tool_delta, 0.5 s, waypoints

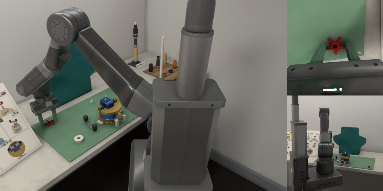R -438 689 864, 0 100 1, -73 0 -69, 50. Base. Camera 703, 1 53 85, 100 -2 0

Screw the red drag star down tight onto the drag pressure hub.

R502494482500501493488 B500500500
